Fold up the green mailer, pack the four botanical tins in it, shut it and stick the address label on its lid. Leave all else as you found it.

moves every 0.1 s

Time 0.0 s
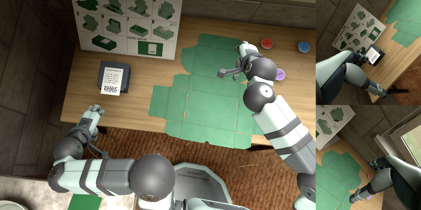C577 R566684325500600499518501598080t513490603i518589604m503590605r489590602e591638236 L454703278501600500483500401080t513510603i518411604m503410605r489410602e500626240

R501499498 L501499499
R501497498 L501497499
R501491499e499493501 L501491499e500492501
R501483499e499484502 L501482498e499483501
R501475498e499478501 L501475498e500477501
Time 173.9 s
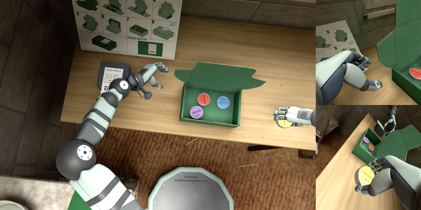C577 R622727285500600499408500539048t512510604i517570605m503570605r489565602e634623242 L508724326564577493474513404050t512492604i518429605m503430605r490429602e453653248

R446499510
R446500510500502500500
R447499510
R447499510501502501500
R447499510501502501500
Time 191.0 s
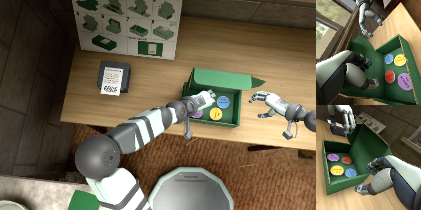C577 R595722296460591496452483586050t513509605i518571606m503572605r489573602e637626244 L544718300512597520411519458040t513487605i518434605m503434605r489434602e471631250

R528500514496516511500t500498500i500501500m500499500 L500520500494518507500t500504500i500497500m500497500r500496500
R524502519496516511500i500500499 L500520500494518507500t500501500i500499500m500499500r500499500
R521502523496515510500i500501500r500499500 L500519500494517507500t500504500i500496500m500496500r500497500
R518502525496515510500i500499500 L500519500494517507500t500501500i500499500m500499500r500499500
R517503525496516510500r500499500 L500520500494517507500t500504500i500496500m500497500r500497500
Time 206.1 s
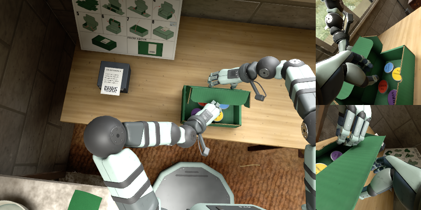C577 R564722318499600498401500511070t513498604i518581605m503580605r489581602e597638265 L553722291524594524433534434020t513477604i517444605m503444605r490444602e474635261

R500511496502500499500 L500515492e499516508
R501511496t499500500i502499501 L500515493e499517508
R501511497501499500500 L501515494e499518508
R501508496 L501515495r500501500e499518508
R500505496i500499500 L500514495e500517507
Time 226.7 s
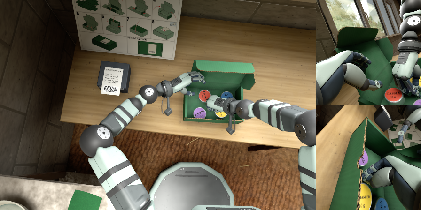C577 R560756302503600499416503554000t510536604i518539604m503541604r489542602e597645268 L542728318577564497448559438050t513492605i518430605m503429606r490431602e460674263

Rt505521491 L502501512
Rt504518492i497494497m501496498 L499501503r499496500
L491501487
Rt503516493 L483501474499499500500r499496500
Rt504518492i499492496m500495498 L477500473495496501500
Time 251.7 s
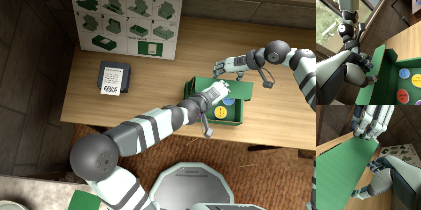C577 R566712323499599490401500515069t513498604i518581605m504580605r490581602e609639266 L554700302527594521426534441020t512477604i518444605m503445605r489444603e472623249

L500519495e498514512
R500500498500501500500 L500518496e498514512
R501500495500503500500 L500518498
R502501492500505500500 L500518499
R502504490501504500500 L500515496
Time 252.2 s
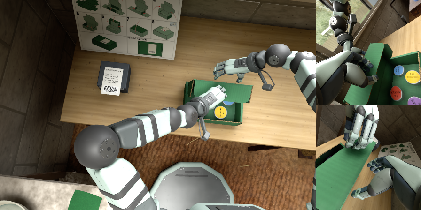C577 R567713321498599490402500520069t513498604i518581605m504580605r490581602e608636265 L554709301527594521426534441020t512477604i518444605m503445605r489444602e471628255

R500507489502501500500 L499512491
R500509489503500500500 L499511488
R500509490 L499510488
R499509492502500499500 L499510488
R500509493502500499500 L499511489
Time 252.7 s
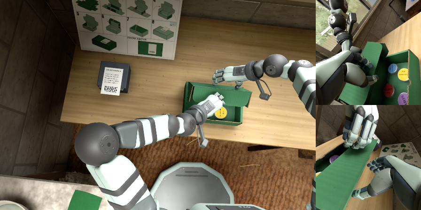C577 R566718317499600494402500520069t512498604i518581605m504580605r490581602e604632263 L554715295527594521427534441020t512477604i518444605m503445605r489444602e471631256

R500509493502500499500e491501500 L499512489
R500509493502500500500 L499512490
R500509494502500500500 L499512490
R500509495502500500500 L500513491r500499500
R500510496502500500500t502500500 L500513491
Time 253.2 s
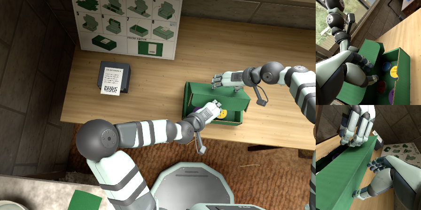C577 R566722315500600498402500520070t511498604i518581605m504580605r490581602e601632262 L553721290527594521427534441020t512477604i518444605m503445605r489444602e470636259

R500510496502500500500 L500513492
L500508495r500499500
hold
Rt503501500
hold
R500501498t504501501 L501501499
R500504498501500500500 L501505497
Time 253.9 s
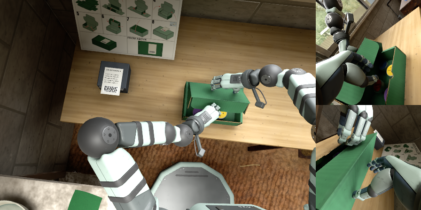C577 R566724314500600499402500520070t511498604i518581605m504580605r490581602e600633263 L553724289527594521427534441020t512477604i518444605m503445605r490444602e469639261

R500508497501499500500 L501511494500499500500
R500510497501499500500 L500514493r500498501
R500509497t504502500 L500516494
R500508496 L501516496
R500507494 L501516497
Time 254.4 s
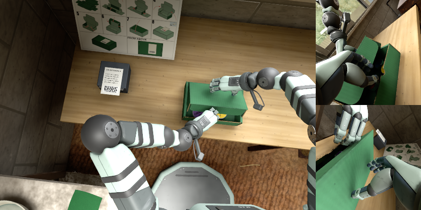C577 R566728313501600500402501519071t513497604i518581605m504580605r490581602e599634263 L553730286526594521427534441020t512477604i518444605m503445605r490445602e469646264

R500507494 L500514498r499497501
R500506495t503503501 L500512498
R500506495i501499500 L500510498
R500506495 L501508498r499498500
R500506495i501499501 L501506497
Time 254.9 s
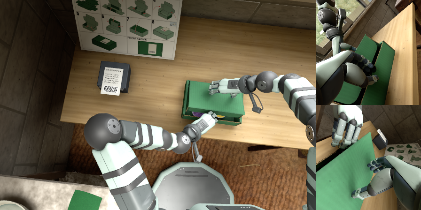C577 R566730311501600501402500519070t513498605i517581605m504580605r490581602e598634263 L553737284526594522427534441020t512477604i518444605m503445605r490444603e469653266

R500507495 L501503496500500500500
R500507495i502499501 L501501496
R500507495 L500499496
Ri502498500
Ri502498500
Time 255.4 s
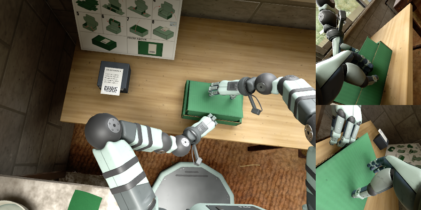C577 R566732311500600501402500519070t513498605i517581606m504580605r490581602e598635264 L553738282526594522427534441020t512477604i518444605m503445605r490444602e469655266

Lr499497500
hold
R500503497 L499496500
R500507497500502500500i502497500 L491486498
R500511497500504500500 L480476498
R500513496t503503500 L470474503
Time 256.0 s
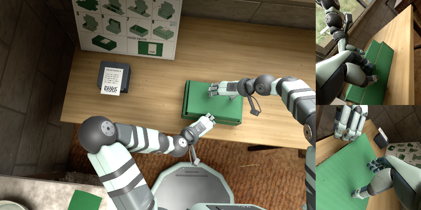C577 R566734310500600501402500521069t513498605i519580605m504580605r490581602e597636264 L549733282526594522427534441020t512477604i518444605m503445605r489442602e464650262

R500513496i500498501 L463479508r501500500
R500512497t502502500i500499501 L461484511r501502500e464489462
R500511498 L461486512
Rt499499500 L461487515
R501503498t498499500i499501500m500502501 L463488519
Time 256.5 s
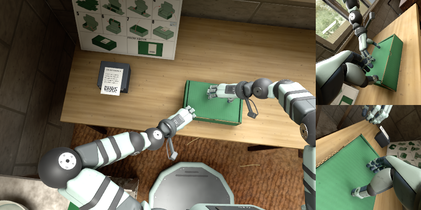C577 R565738309500600501403500522066t515500605i519579606m503579604r490581602e597638265 L529725287527594522427535441020t512477604i518444605m503445605r490444602e446644242

R501492499t498498500 L464489522
R501478499499500500500t498498499i499502499 L467489521
R500466499t499499500 L479492513
R501465498m500499500 L492496503
R501477498
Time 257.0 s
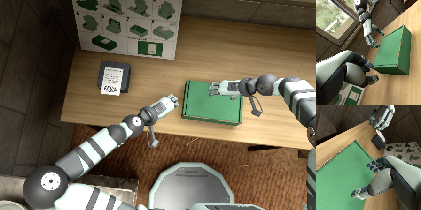C577 R565729309500600500403500522070t513498604i518580605m503581605r490581602e597631261 L515721296527594521427534441020t512477604i518444605m503445605r490444602e441643233

hold
R501499500
hold
hold
hold
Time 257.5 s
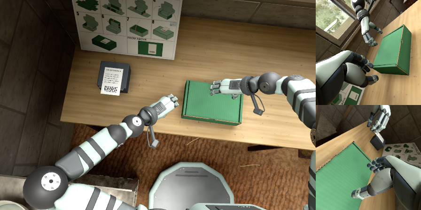C577 R565725309500600500403500522070t513498605i518581605m503581605r490581602e598629260 L515721296527594522427534441020t512477604i518444605m503445605r490444602e441643233

L501499498
R502499499 L501499497
L501499498
hold
hold
Lt501501501i500498501
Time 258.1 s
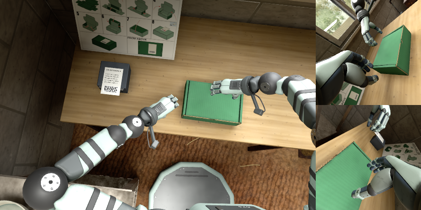C577 R566725309500600500403500522070t513498605i518581605m503581605r490581602e598629260 L515721295527594522427534441020t512477604i518444605m503445605r490444602e441643233

Lt500508501i499490502m501506497r500504498
Lt500519502i497479502m501515482r501516487
Lt500528499i496473498m501517468r502524469
Lt500525497i496478496m502511467r502517462
Lm501503478r501505472
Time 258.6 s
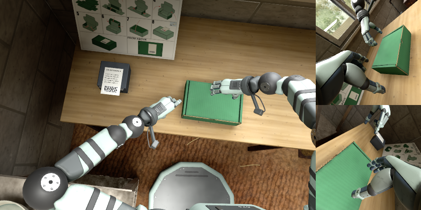C577 R566725309500600500403500522070t513498605i518581605m503581605r490581602e598629260 L515721295527594522427534441054t512506604i513414605m505463570r492468566e441643233

Lm500500490r500498485
Lm500500495r500499493
hold
hold
hold
R505499499500501500500i500498500m500499500r500498500 L489497504499497495500t500496502i500504502
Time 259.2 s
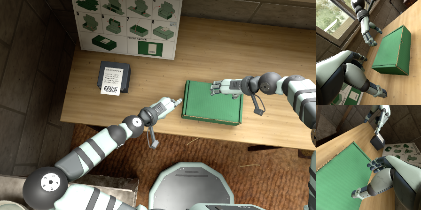C577 R566725309500600500403500522070t513498605i518581605m503581605r490581602e598629260 L515721295527594522427534441060t512510603i513411604m505463562r492466556e441643233

R510498500500502500500t500504500i500495500m500496500r500496500 L477494510498494489500
R512498500500503500500i500495500m500495500r500495500 L471493513498493486500
R512498499500503500500t500504500i500495500m500495500r500495500 L471494513498493487500t500497501i500504501
R513498500500503500500t500504500i500496500m500495500r500495500 L471495513498493487500t500495501i500505501
R514498500500503500500t500504500i500495500m500495500r500495500 L472495513498493487500t500483502i500516502m500500498r500500498
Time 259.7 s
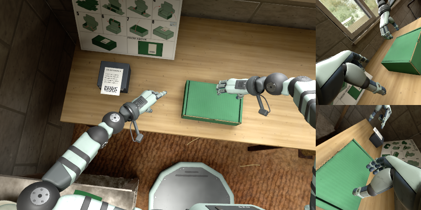C577 R571725310500600500404500527059t513503605i517574605m503574605r490574602e600628260 L502718302544587522444546432051t512504605i513418606m505463562r492466556e434653224

R513498500500503500500t500504500i500496500m500495500r500496500 L472496512498494487500t500499500i500501500m501500500r500500499e492523489
R512498500500503500500t500504500i500495500m500495500r500496500 L471497511498493487500t500501499i500500499m500500501r500500501
R512498500500503500500t500504500i500496500m500496500r500496500 L470499510498493487500t500504498m500500501r500500501
R513498500t500504500i500495500m500495500r500495500 L469500509498493487500t500500499i500501499
R513499500500502500500t500504500i500496500m500496500r500495500 L470503507498493487500t500498499i500503499
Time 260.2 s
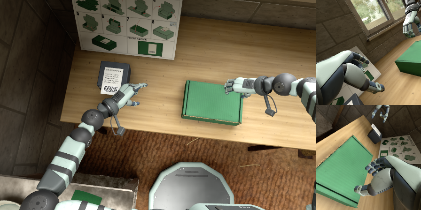C577 R577724310500600500405500532046t513508605i517567605m504567605r490568602e604627259 L487717309561575525464554424044t512500605i513423606m505463562r492466556e431663218

R512499500500503500500t500504500i500495500m500495500r500495500 L471505506498493487500t500496500i500504500
R512498499500503500500t500504500i500496500m500496500r500496500 L471507505498493487500t500495500i500505500
R512498500500503500500t500506500i500496500m500495500r500496500 L470508504499494487500t500495500i500506500
R513498500500503500500i500496500m500496500r500496500 L471508503499494489500t500496500
R513499500500503500500t500505500i500496500m500495500r500495500 L472509503499495491500t500496500i500505500
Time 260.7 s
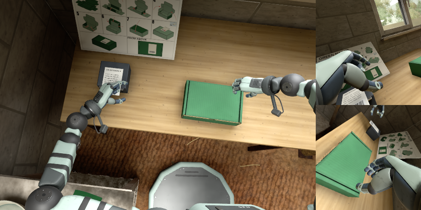C577 R582723311500600500407500536033t513515605i517561605m504560605r490561602e607626259 L472720312572562531485557420035t513494604i513430605m505463562r492466556e431669221

R513498499501503500500t500505500i500496500m500496500r500496500 L473509503t500496500i500504500
R511498499t500505500i500497500r500497500 L475509502t500496500
R508498500500501500500t500503500i501500500m499500500 L485504501500500500500t500496500
Rt500506499i500497500m500498500 L495501499t501492499i501508499m500500499r500500499
Rt500502500i500499500m500499500 L501498499t501484498i501517497m500500497r500500497
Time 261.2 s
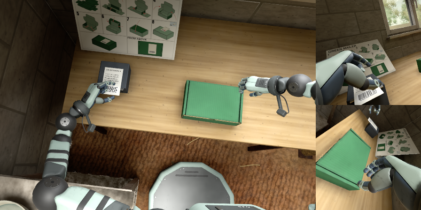C577 R587723311500600500408500539023t513521605i518557605m503556605r490556602e609626259 L460724313575558533491557419027t512488604i513435605m505463562r492466556e433673226

Rt500505499i500498500m500498500 Lt500500501i500499500m500500501r500500501
Rt499500500i500501500m500501500 Lt499505501i499492501m500500501r500500501
Rm500501500
R500500499 Lt500503500
Rt500499500
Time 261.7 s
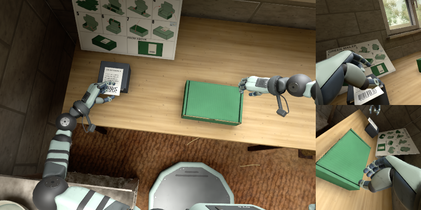C577 R587723311500600500408500539019t512524604i518556605m503556605r490556602e609626259 L460724313575558533491557419025t512487605i513435605m505463562r492466555e433673226

hold
hold
L494506500
L488515500
L488521500
L492521500
